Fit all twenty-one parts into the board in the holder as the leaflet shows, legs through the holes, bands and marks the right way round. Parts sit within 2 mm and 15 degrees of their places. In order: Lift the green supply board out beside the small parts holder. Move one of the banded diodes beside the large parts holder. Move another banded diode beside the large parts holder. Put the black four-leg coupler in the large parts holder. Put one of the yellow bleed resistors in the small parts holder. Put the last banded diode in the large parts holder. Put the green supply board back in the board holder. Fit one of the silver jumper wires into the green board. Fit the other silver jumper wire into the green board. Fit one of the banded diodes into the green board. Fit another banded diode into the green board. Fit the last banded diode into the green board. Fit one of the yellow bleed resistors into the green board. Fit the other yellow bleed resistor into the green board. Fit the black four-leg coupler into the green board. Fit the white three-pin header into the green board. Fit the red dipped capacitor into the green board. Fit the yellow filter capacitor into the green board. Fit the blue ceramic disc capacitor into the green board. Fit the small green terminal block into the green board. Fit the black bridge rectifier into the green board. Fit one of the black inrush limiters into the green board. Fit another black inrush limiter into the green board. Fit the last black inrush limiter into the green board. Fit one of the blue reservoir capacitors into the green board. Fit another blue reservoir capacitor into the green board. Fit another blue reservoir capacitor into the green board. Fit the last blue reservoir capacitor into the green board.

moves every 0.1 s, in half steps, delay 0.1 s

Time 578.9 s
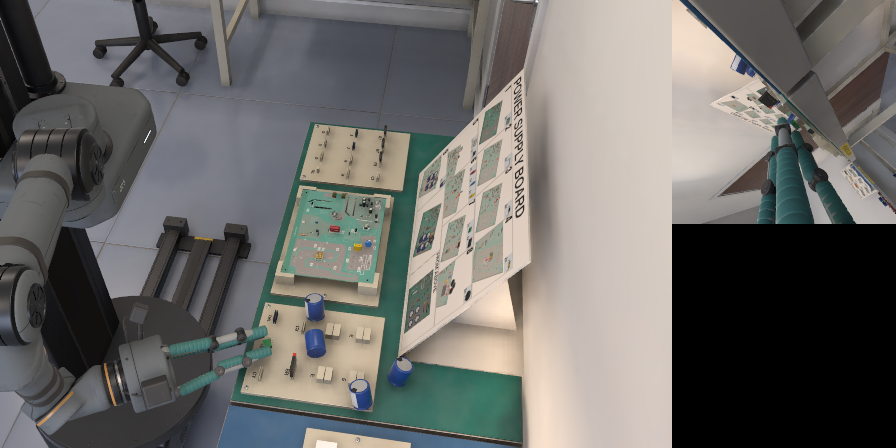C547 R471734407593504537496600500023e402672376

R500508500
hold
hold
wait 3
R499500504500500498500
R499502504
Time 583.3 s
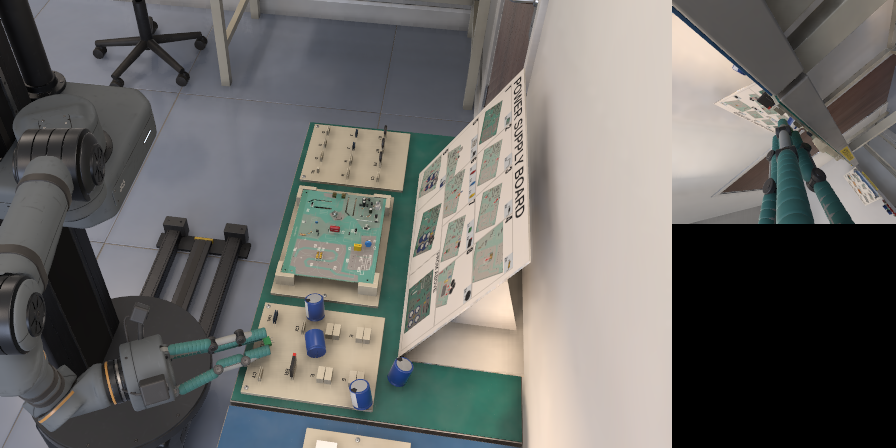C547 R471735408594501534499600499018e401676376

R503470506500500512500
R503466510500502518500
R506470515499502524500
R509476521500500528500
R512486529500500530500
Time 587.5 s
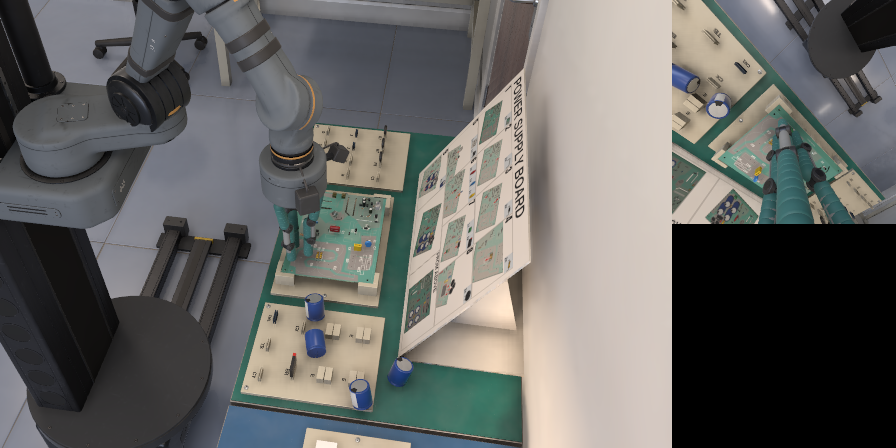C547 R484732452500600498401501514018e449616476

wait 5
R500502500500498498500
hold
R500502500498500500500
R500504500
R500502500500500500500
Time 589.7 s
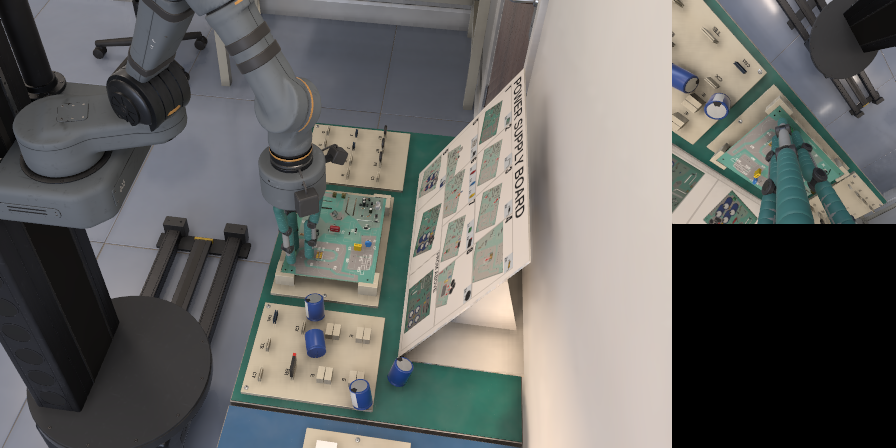C547 R484733452501600497401501514021e449617476

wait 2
R500498500
R500496500
R500492500
R500490500
R500484498500498500500
R499478494500496500500
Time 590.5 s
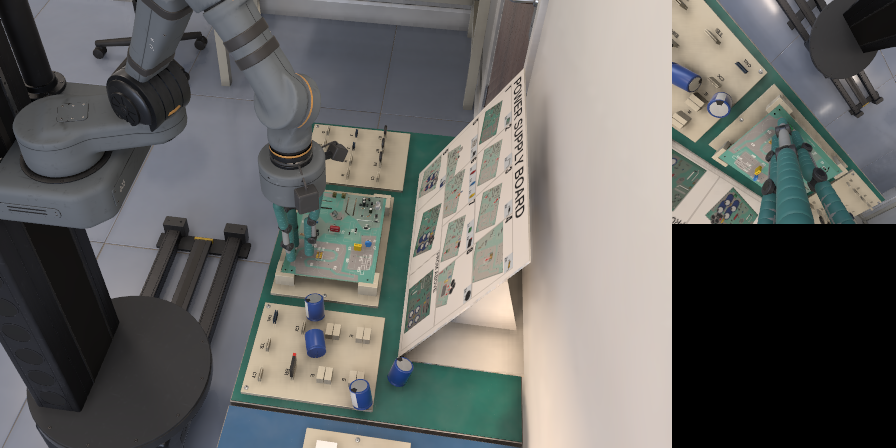C547 R484731452501600497401501513021e448616476

R499474480500492500500
R499476462500488502496
R498486440502484502500
R498496424502480502500
R498500411502480502500
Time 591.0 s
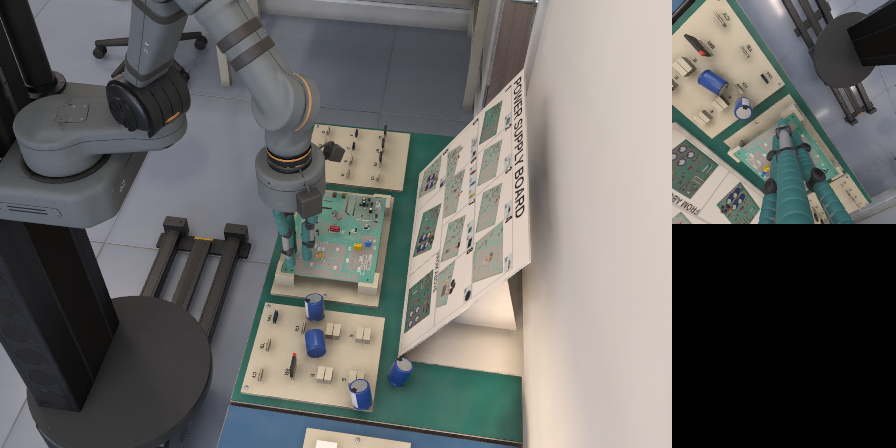C547 R484726441501600498400501502017e446615472

R497500407502480500500
R497502406500480500500
R497500407500480500500
R498500413500480500500
R497500422500482500500
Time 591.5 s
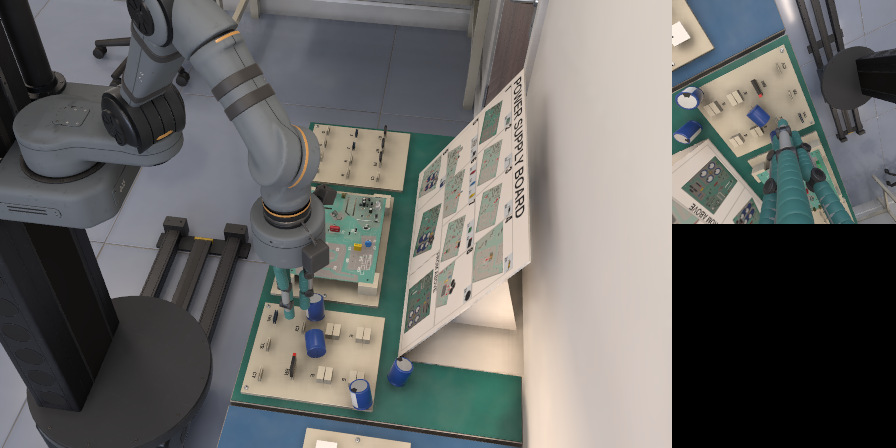C547 R484726416500600500402500483017e449619453

R497500432500484500500
R498502438500486500500
R499506446500486500500
R500510456500488500500
R500516472500490498500
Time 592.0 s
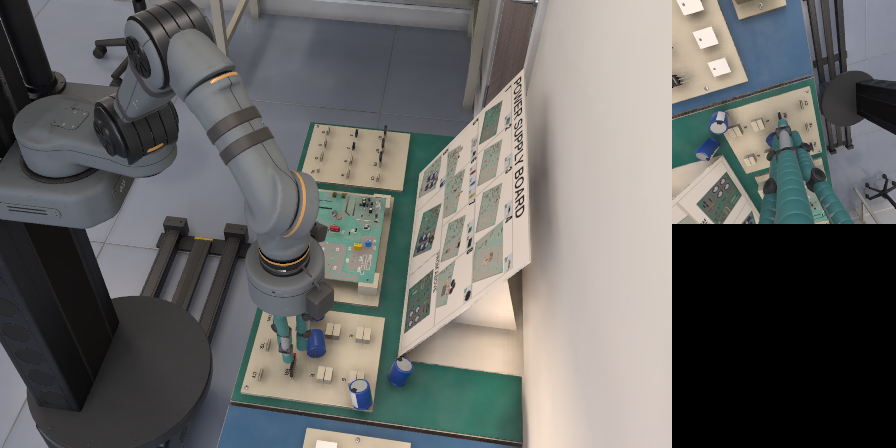C547 R484727398499600501405499468017e450625439

R500522486500492498500
R499520494
R500516498
hold
hold
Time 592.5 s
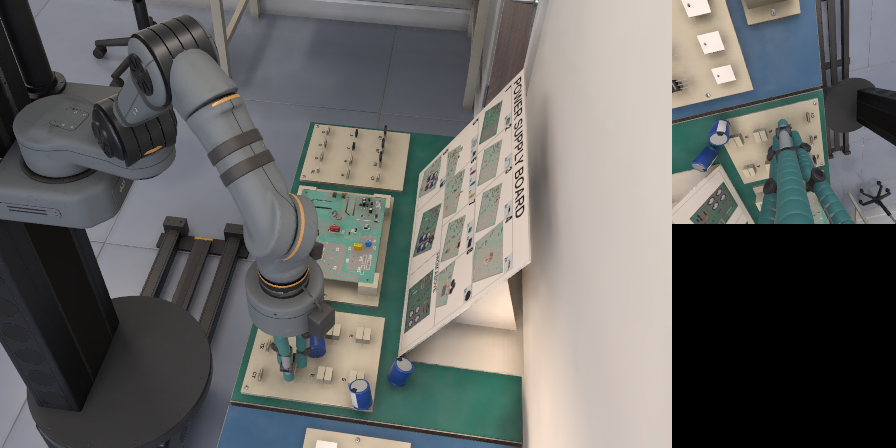C547 R484732395500600501407500464017e452628434

hold
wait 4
R500504500
R500508502498500500500
R500510502
R500508502
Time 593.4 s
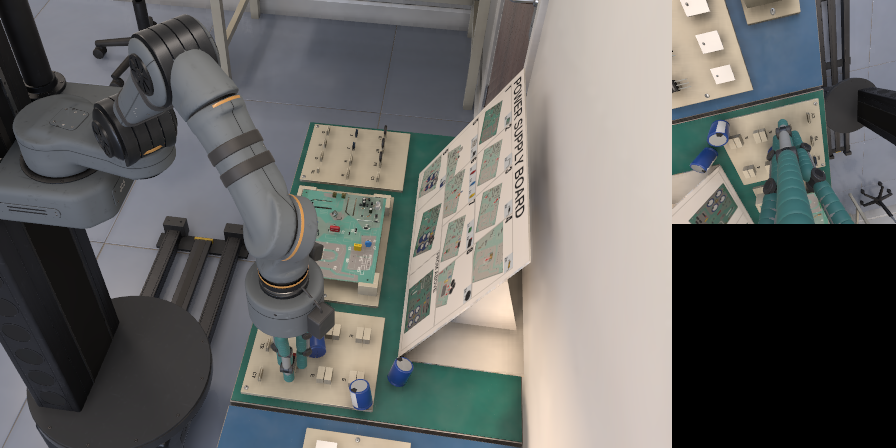C547 R484732395500600500407500464017e452628434

R498506500
R500506498
R500504500
hold
hold
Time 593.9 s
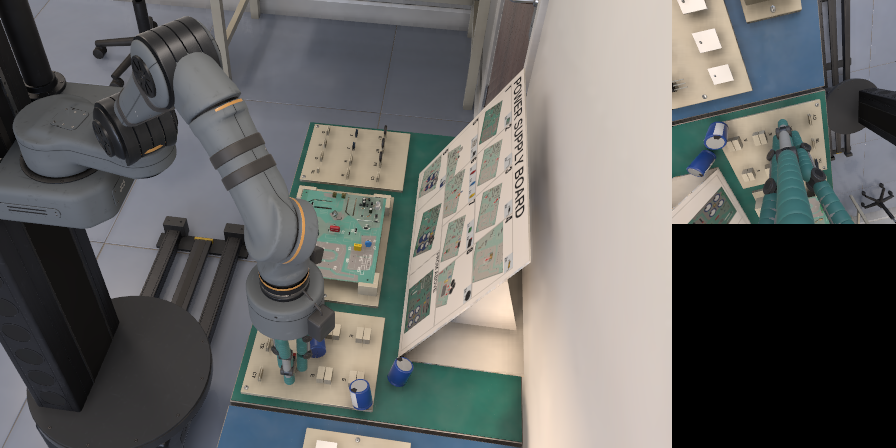C547 R484734396500600500407500464017e452628434

R500500500500500500483
hold
hold
hold
hold
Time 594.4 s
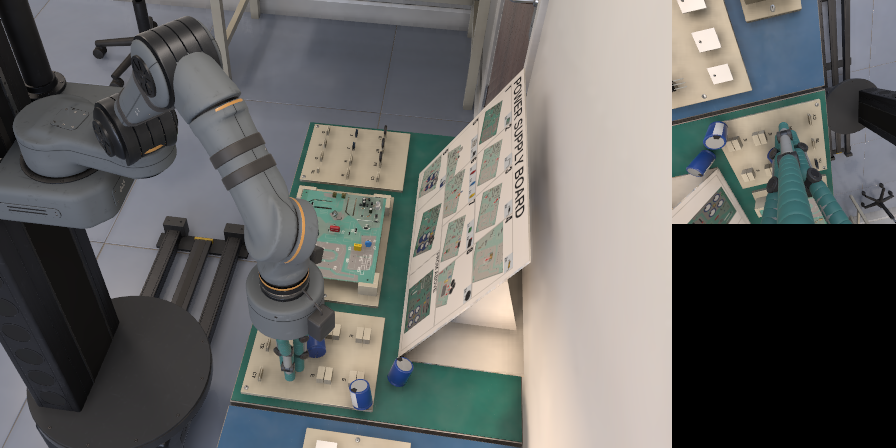C547 R484734396500600500407500464007e452628434

hold
hold
hold
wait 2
R500498500
R500496500
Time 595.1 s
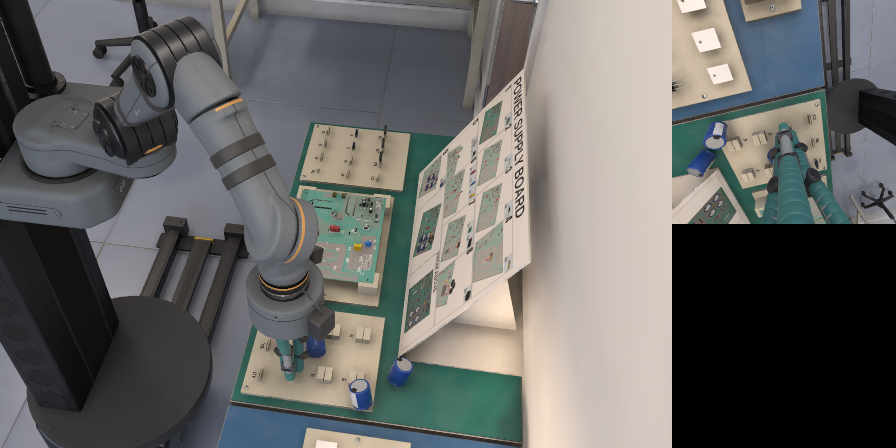C547 R484734396500600500407500464006e452628434

R500494500
R500494500
R500494500
R500492500
R500484500
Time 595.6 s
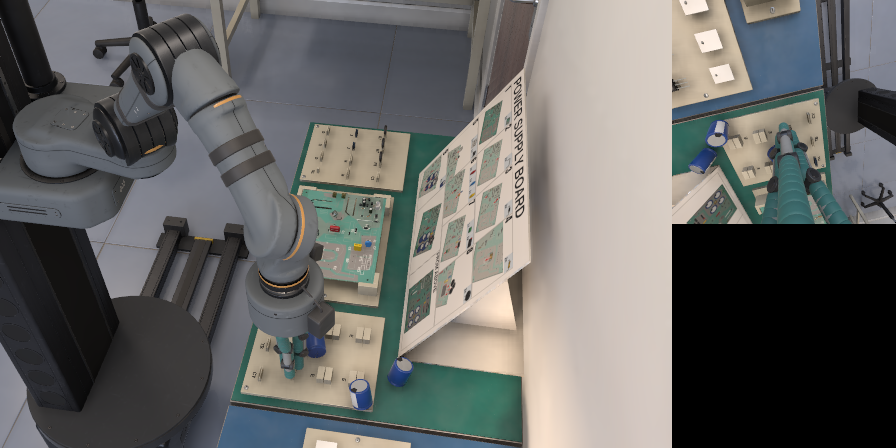C547 R484733396500600500407500464006e452628435

R500474502
R503462510
R509456519
R522464541
R533478562
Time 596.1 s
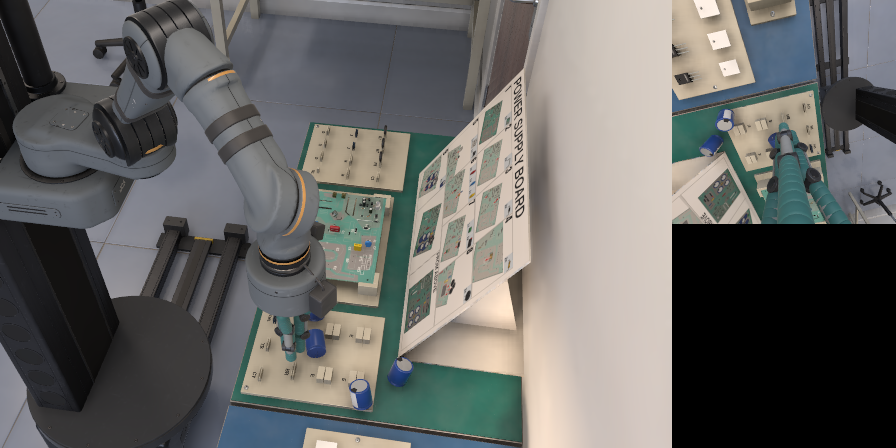C547 R485723399500600500407500464006e450624438

R539492579
R541498589
R543500591
R542500589
R539500581502500500500
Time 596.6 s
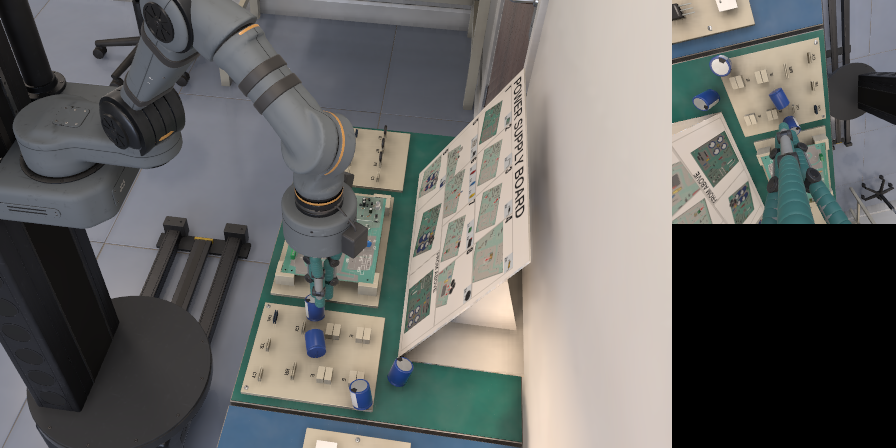C547 R496722422500600500407499464006e454621453

R539500575
R534502568
R529504561
R523510549
R519516538
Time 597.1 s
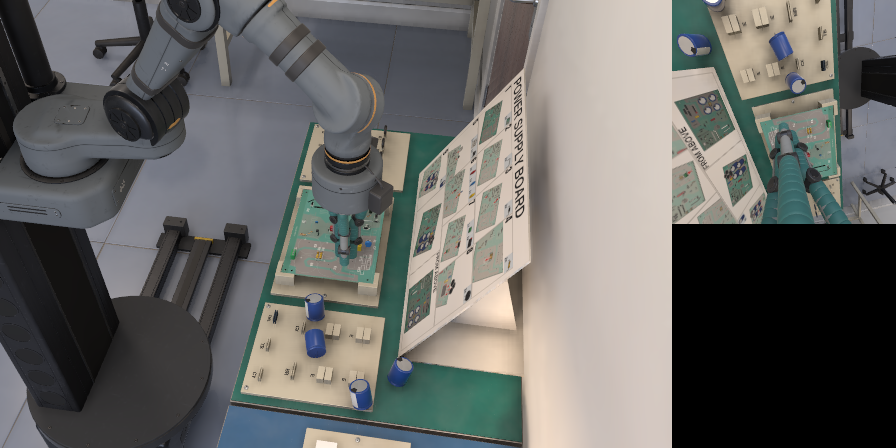C547 R504722441500600500407500464006e458621465

R513524524
R506528511
R501524504
R500516500
hold
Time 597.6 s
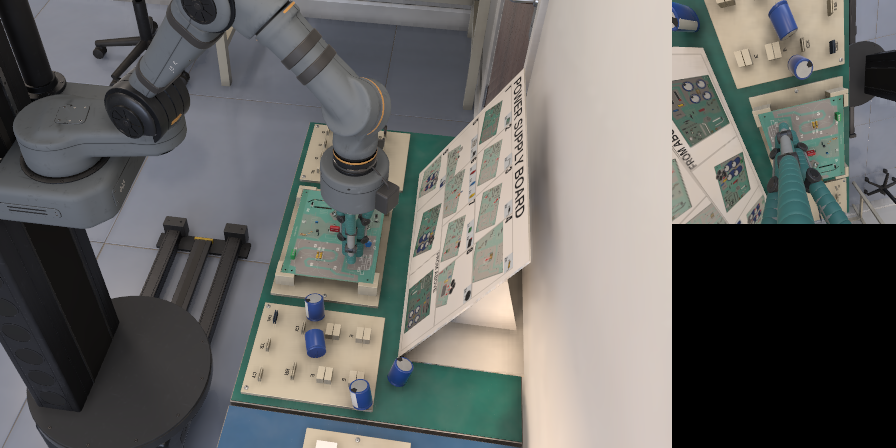C547 R507728446500600500407500464006e461623467

R500502500
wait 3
R500502502
R500504502500502500500
R498506502
R500506500
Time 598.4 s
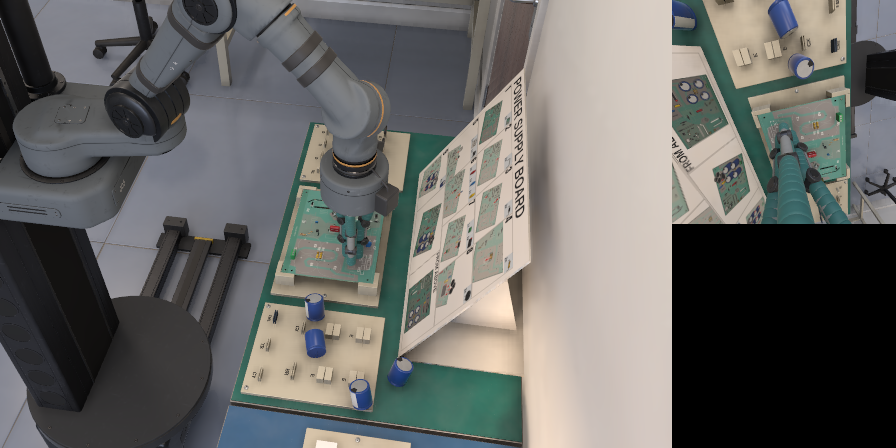C547 R507730446500600500407500464006e462623467

hold
hold
hold
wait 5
R500502500502500502500
hold
